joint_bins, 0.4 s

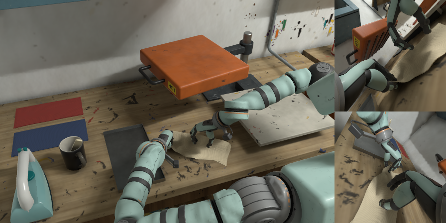R joints 114 18 -92 89 -129 56 -132, 475 184 49, 3 2 -100, 68 73 3, 36, tips 13 15 104, 18 63 105, 3 64 106. L joints 19 73 -15 113 85 -26 -1, 535 285 21, 41 -29 -87, -71 50 -50, 0, tips 12 -29 106, 18 -41 105, 3 -43 105. Torso joints 184. Camera -271 556 832, 75 -24 -61, -32 -95 -1

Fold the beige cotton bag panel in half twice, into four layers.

119 112 128 92 157 113 84 116 128 128 128 128 128 128 128 128 128 128 128 128 128 127 128 129 0 128 128 128 128 128 128 128 128 128 128
